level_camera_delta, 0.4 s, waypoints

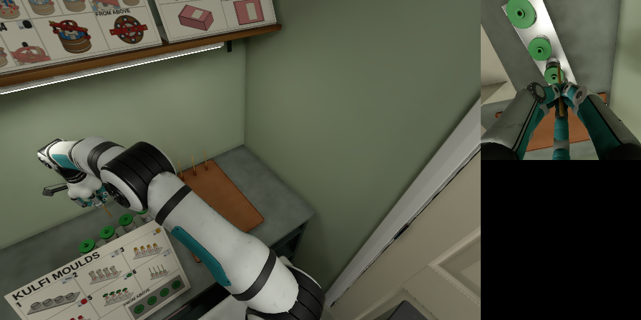R -510 684 503, -1 100 9, 49 -8 87, 2, tips 0 -8 147, 8 -2 149, 6 7 146, -5 8 149, -9 -2 147. Base. Camera 912, 0 69 73, 100 0 0

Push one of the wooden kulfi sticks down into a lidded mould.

R452505422498489498498t500505497i492502496m496495497r505494496l504501499 B500500500
